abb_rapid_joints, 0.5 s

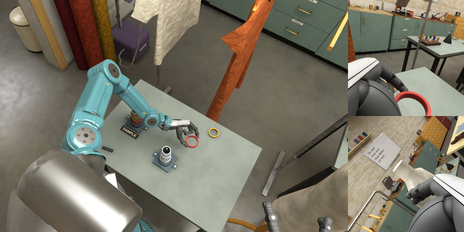R joints 97 44 -39 127 -123 81 -32, 427 -103 744, 46 89 0, 88 -46 -15, 96, tips 15 -12 123, 21 106 124, 4 106 125. L joints 64 71 -116 97 -73 -25 -143, 449 327 127, 34 -72 -61, -90 -43 0, 34, tips 16 -13 124, 15 -81 125, 6 -44 65. Torso joints 470. Base. Camera 149 -106 1247, 20 45 -87, 96 -27 8
T_ROB_R: MoveAbsJ [96.8,44.2,-39.5,127.4,-123.4,80.5,-31.9], vmax, fine, tool0;
T_ROB_R: g_MoveTo 96.0;
T_ROB_R: Set_thumb [15.0,-12.0,123.1];
T_ROB_R: Set_index [21.2,105.6,124.3];
T_ROB_R: Set_middle [4.0,106.3,125.3];
T_ROB_L: MoveAbsJ [64.0,71.2,-116.3,97.4,-72.9,-25.0,-142.9], vmax, fine, tool0;
T_ROB_L: g_MoveTo 34.1;
T_ROB_L: Set_thumb [15.7,-13.0,124.3];
T_ROB_L: Set_index [14.7,-80.6,125.1];
T_ROB_L: Set_middle [6.4,-43.7,64.7];
Set_torso [469.8];
Set_base [0.0,0.0,0.0];

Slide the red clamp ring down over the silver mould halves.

T_ROB_R: MoveAbsJ [96.8,44.2,-39.5,127.4,-123.4,80.6,-31.9], vmax, fine, tool0;
T_ROB_L: MoveAbsJ [62.4,91.0,-117.5,122.0,-71.9,-25.8,-156.4], vmax, fine, tool0;
T_ROB_L: g_MoveTo 19.5;
T_ROB_L: Set_thumb [16.5,-32.9,121.2];
T_ROB_L: Set_index [16.7,-60.1,122.1];
T_ROB_L: Set_middle [6.4,-44.7,63.1];
